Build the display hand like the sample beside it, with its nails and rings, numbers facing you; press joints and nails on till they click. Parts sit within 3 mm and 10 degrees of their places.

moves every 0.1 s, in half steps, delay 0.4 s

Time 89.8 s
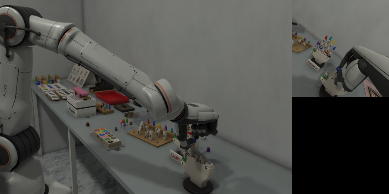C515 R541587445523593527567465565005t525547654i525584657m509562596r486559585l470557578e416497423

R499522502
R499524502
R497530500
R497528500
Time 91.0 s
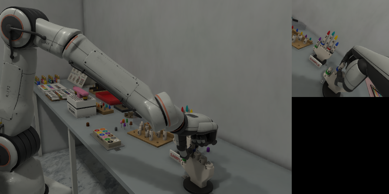C515 R541595445523594527567465565005t524547655i526585657m509562596r486559585l470557578e420498423

Rt500499500i500501500
Rt500498500i500501500
Rt500497500i500502499
Rt500496500
Rt500494501i499506500m500500502r500499501l500499502
Rm500499506r500500503l501498504
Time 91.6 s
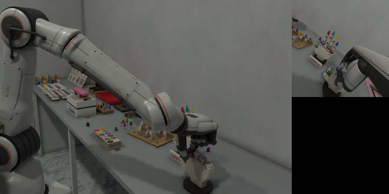C515 R541595445523594527567465565006t524547655i525585657m509562595r486559585l469558577e420498423

Rt500499500i499503500m500499508r500500503l501498504
Rm500500507r500500503l501498504
Rr500500503l500500503
Rr500500503
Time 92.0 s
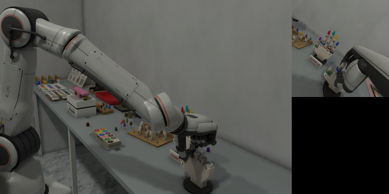C515 R541596445523594527567465565012t524542654i525589656m509562595r486559585l469557577e420498423

Rm499500501r500500503l501500502
Rr500499502
Rr500499502
R499496502m500500501
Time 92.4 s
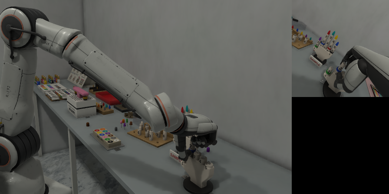C515 R541596445523594527567465565014t524541654i524592657m509562604r486558590l470555582e420498423

R499482502
R500466500
R500444500
R499432502
R497452500
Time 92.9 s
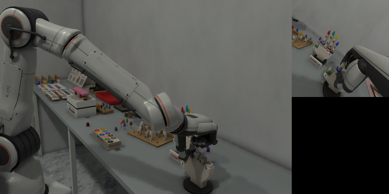C515 R541595445523594527567465565014t524541654i524592657m509561605r486558593l470555584e420498423

hold
R499500502
hold
hold
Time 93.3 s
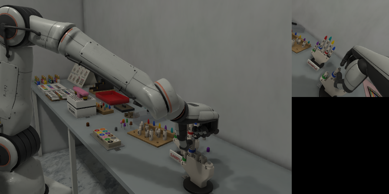C515 R541585445523593527567465565014t524541654i524592657m509561605r486557594l470555584e415497424

Rt500496506i498506508
Rt500481518i497523519
Rt500460522i496543520
Rt499455514i500542510
Rt498466503i501524501
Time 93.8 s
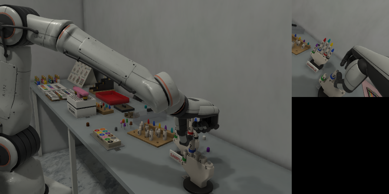C515 R541583446523594527567465565014t524541654i524592657m509561605r486557594l470555584e414497424

Rt497484497i501512497
Rt498493498
hold
hold
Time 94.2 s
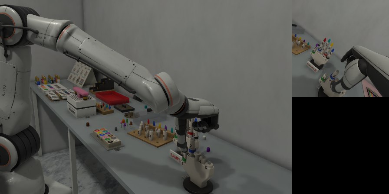C515 R541583446523594527567465565075t524502678i520636679m509561606r486557594l470555584e414497424

Ri500506498
R496500502t500502501i500501500
R487500510t500508501i500494500
R474500523497498500500t500512501i500490500
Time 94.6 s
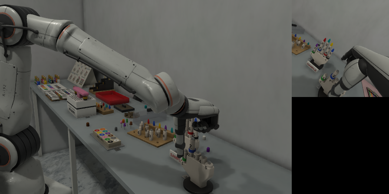C515 R541583446523594527567465565096t521484675i521642678m509562606r486557594l470555584e414497424

R457502543496496502500t500513501i500489500
R442504562494496505500i500490500
R429506582491494505500i500489500
R424506598489494507500t500503498i500490499
R427506608488492509500t500509500i500490500
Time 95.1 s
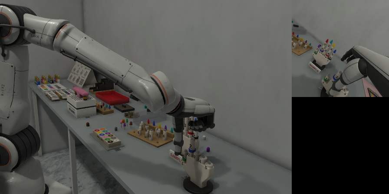C515 R537583449522594526567466566083t521493676i521634678m509562606r486557594l470555584e412497425

R435506614487490510500t500511500i500488500
R447506618487490510500t500511500i500488500
R456506623488492509500t500510500i500488500
R464506629490492510500t500510500i500488500
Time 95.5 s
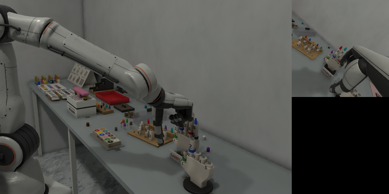C515 R521585468517597520566474571067t521502677i521620678m509562606r486557594l470555584e398496427

R474508629490492510500t500510500i500488500
R485508617492492507500t500510500i500488500
R492508602496494505500t500511500i500488500
R496514578498496503500t500511500i500488500
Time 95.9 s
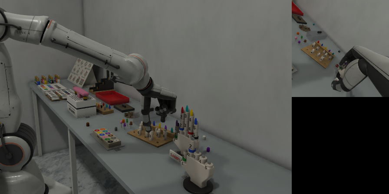C515 R510587493509599510562487577046t521516677i522605678m509561606r486557594l470555584e395496426

R498522554t500512500i500494500
R501528528502498501500t500512500i500495500
R501526511t500512500
R502516501t500501499i500497499
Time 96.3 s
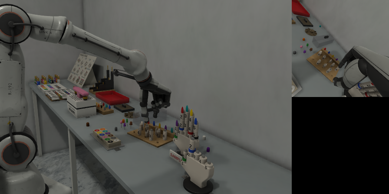C515 R506589517503600503559496581025t521529677i522590678m509561605r486557594l470555584e405496431

Rt501512496i502487495m500500498r500500498l500501499
Rt500503500i500501500m500501500r500499500l500501500
Rr500500501
Rt499499502m500500501l500500501
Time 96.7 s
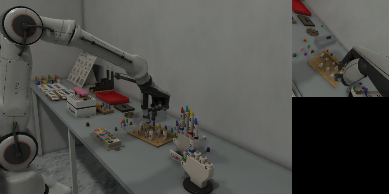C515 R506595523502600502558497581007t521544677i522584679m509561606r486557594l470555584e411497435

Rt500506498i501494498m500499499r500500499l501500500
R500500497t500502500i500501500m500499500r499500500
hold
R500498497r500500501
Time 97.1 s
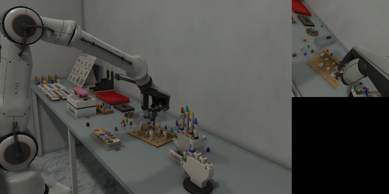C515 R506595523502600503558496581004t522547677i523583678m509563605r486557594l470556584e411497435

hold
hold
hold
R498510499t500495500i499506500
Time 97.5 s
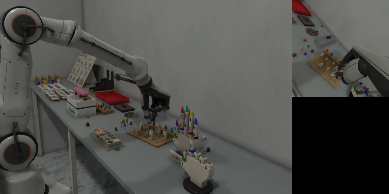C515 R506595523502600503558496581001t521549677i523583678m509562606r486557594l470556584e411497435

R500522497
R500530497
R500532500
R500534500
R498534499
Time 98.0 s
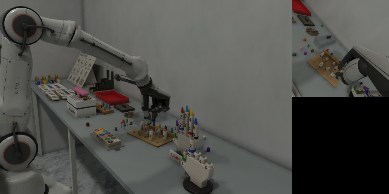C515 R506597523502600503558496581006t521546677i522586678m509562606r486557594l470556584e411497435

R498534499
R498528499t500504500i500499500
R498518499t500507500i500496501
R500510497
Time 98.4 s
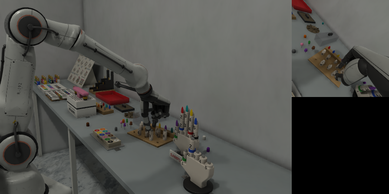C515 R507604523502600503558496581010t521544677i522589678m509562606r486557594l470556584e414498437

R498504499t500506500i500495500
Rt500503499i500495498
R498500499t501510496i502488496m500500496r500501497l500500498
Rt502518493i503481493m500499495r500500496l500500496
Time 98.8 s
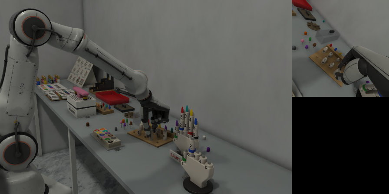C515 R506610523502600503558496581006t521547677i522587678m509562606r486557594l470556584e416498438

R500496500t502521493i503481493m500500495r500500496l501500496
R498482499m500500495r500500496l501501496
R499466494m500500495r500500496l501501496
R499454484m500500496r500500496
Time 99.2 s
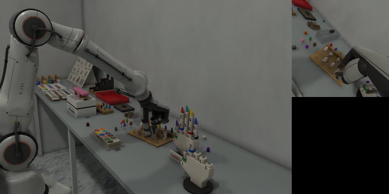C515 R506610522502600503558496581002t521550676i522584678m509562603r486557592l470556583e416498438

R500450470500502500500m500500496r500501496l500501497
R502452446500504500500m500500496r499501496l500501497
R506456421
R509456401499504502500m500500496r499501497l500501497
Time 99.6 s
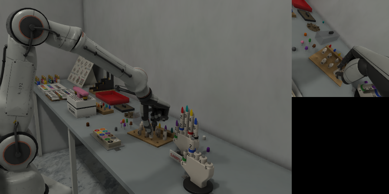C515 R506606522502600503558496581001t521551676i522584678m509562597r486557587l470557578e414498437

R516452388499508502500
R523448382499508502500m500501497r500502498l500501498
R532450383499508502500
R541450385496508502500
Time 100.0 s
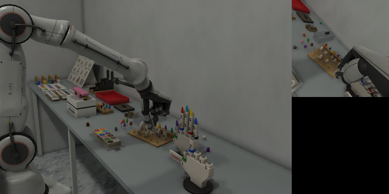C515 R507596508503600504560495580001t521551676i522584678m509562593r486558583l470558574e407496431

R547450390496508502500m500501499r499502499
R557448390496510502500
R564450395496510502500
R569450401497508500500
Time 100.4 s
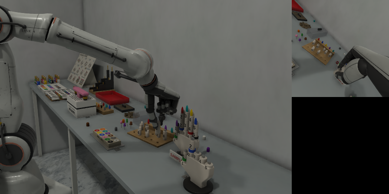C515 R513585483503600505565494576001t521551676i522584678m509563590r486560580l469559572e398496426

R570456410497506500500
R568470421497506500500
R563488435
R549510452497504500500
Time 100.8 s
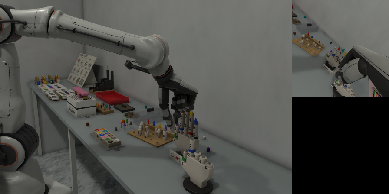C515 R523575463503600504569495572002t521551676i522584678m509564589r485561580l469559572e401496427

R538524467
R522530482
R508528493
R500516500
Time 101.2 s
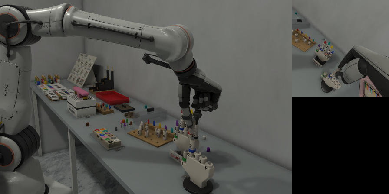C515 R539568444502600503572496569002t521551676i522584678m509564589r485561580l469559572e414497426

hold
hold
hold
hold
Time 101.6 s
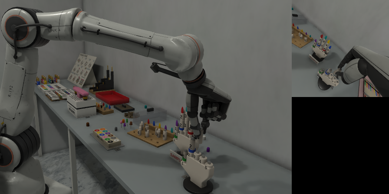C515 R543575440502600503573497568002t521551676i522584678m509564589r485561580l469559572e420498425

hold
R498498503
hold
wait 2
R494508498
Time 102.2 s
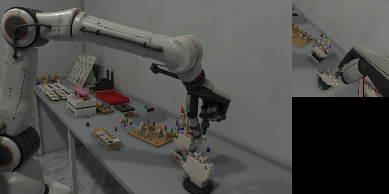C515 R543575441502600502573497568002t521551676i522584678m509564589r485561580l469559572e420498425

R491516495500502503500
R494520498
R498522499
R497518500
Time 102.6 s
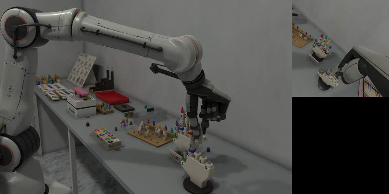C515 R543575441502600502573497568002t521551676i522584678m509564589r485561580l469559572e420498425

R497510500
R499506502
R500508500t503520494
R498508499
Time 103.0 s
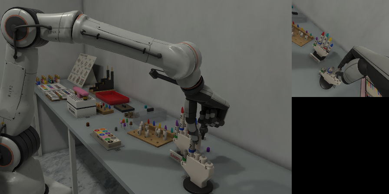C515 R542580440501600502574498568002t521551676i522584678m509564589r485561580l469559572e420498425

R497508500
hold
hold
hold
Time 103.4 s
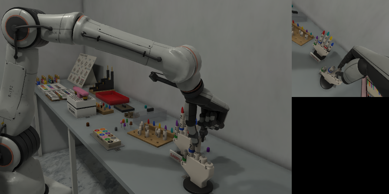C515 R542581440501600502574498568002t521551676i522584678m509564589r485561580l469559572e421498425

R498508499t504527490i505473490
R498514499t504529488i505471488
R498516499t504530488
R497518500
R497522500
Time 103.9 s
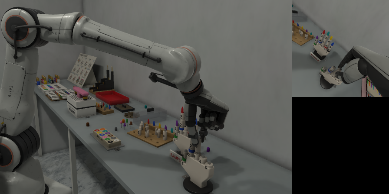C515 R542582440501600502574497568002t521551676i522584678m509564589r485561580l469559572e421498425

R497522500
R497522500
R497526500
hold
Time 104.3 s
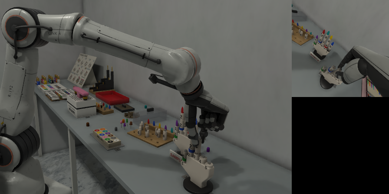C515 R542582440502600503574497568001t521552676i522584678m509564589r485561580l469559572e421498424

hold
R497520500
R499514502
R499508502
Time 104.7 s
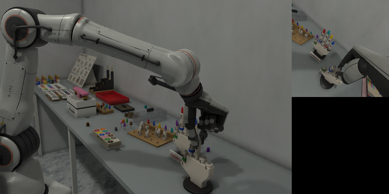C515 R542583440502600503574496568001t521552676i522584678m509564589r485561580l469559572e421498424

R499502502
hold
hold
Rt502515495i503485495
R499502502t500501500i500499500
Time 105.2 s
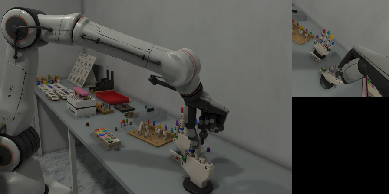C515 R542583440502600503574497568001t521551676i522584678m509564589r485561580l469559572e421499424

Rt500499500i500501500
Rt500499500i499502500
Rt500499500
Rt500498500i499502500
Rt501497500i500503500
hold
Rt500497500i500501500m500500503r500499502l500499502
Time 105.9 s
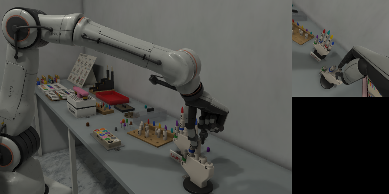C515 R542583440501600503574498568005t521549676i522586678m509564589r485561580l469559572e421499424

Rm500498510r501500505l500497508
Rm500499507r501498505l500499506
Rm500497507r501497509l500499503
Rm500498506r500498507l501498504
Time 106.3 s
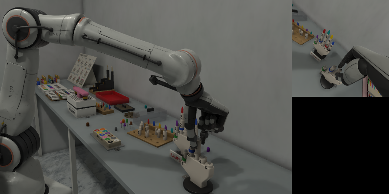C515 R542584440501600502574498568009t522546677i522589678m509564589r485561580l469559572e421499425

Rm499498505r499501505l502498504
Rm499500503r499500503l501499505
R497490500m499501502
R497474500m500501502
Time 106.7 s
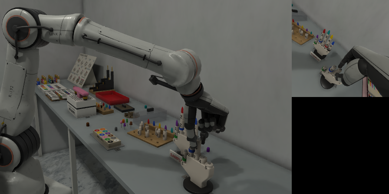C515 R542584440501600502574498568009t521544676i522589678m510561598r487558589l468557578e421499424

R496456502t500505500i500495500m500502503r500499501
R494442508500498500500l501500501
R485442519t500501500i500498500
R476452532500498500500t501510497i502489497m500500499r500500498l501501499
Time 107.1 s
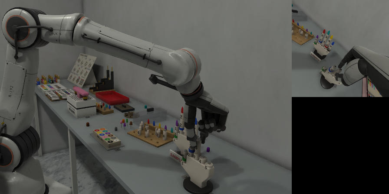C515 R542582440501600502574498568009t521544676i522589678m509560603r486558593l469555584e421499425

R465472549500496500500t500501500i500499500m500500501r500501500l500501500
R457492565500494500500t501507498i501493498m500500499r500500499l500500499
R449508582500492500500t501514496i502486495m500500496r500501496l500500496
R445512601500490500500t499497501i499503501m500500501r500500501l500500501
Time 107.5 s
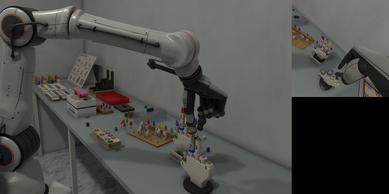C515 R540571443501600502573497568004t521548676i522585678m509562605r486557594l470555585e418498425

R446514615501486498500t499493503m500500502
R453516623503486500500r500500503l500500502
R463516626502486501500t500497501l501500500
R475516627503486500500l501500500
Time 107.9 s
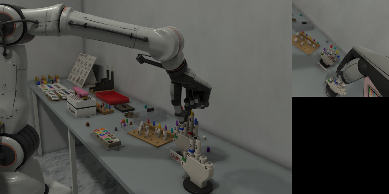C515 R530570459501600502569498572000t522557674i524574675m509562603r486558591l470556582e409496427

R485518625503486500500i500501500
R493522624503488500500
R500534614504490498500
R507552602504492498500
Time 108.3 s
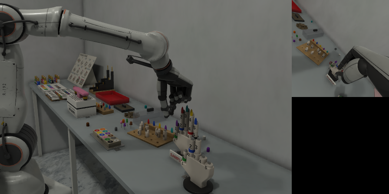C515 R521573486501600502561498579001t521550677i522583678m509562606r486557594l470556584e405496428

R510562581504494498500
R511568564504496498500
R508560542504498498500
R506544522503498500500
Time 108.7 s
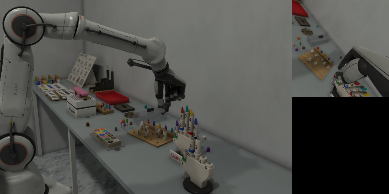C515 R520580511501600502554498584001t521550677i523583678m509562606r486557594l470556585e414497434

R504524505
R501510498
hold
hold
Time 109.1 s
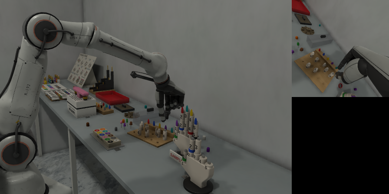C515 R522594524501600502552498586002t521550677i523583678m509562606r486557594l470556585e423500441

hold
hold
R500498497
R501498496
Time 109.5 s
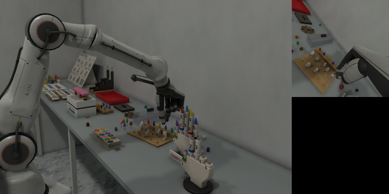C515 R522596525501600503551497586002t521550677i523583678m509562606r486557594l470556585e425501442

hold
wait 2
R498510499501498498500t500495500i499506500
R498520499t500494500
R500530497500498500500
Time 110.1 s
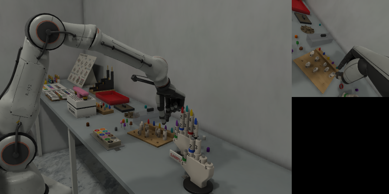C515 R523596524502600503551497586002t521550677i523583678m509562606r486557594l470556585e425501442

R500532497500496500500
R497536498
R498534499
R498530499
